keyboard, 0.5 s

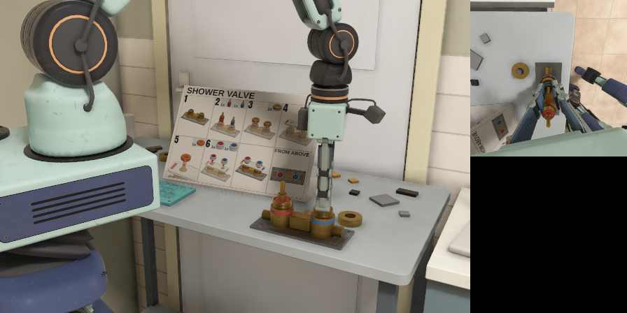R 159 372 877, -1 100 0, -26 0 -97, 18. Base. Camera 450, 0 31 95, 100 1 0

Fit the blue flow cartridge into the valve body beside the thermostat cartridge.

> d3 r13 w1 l1 z28
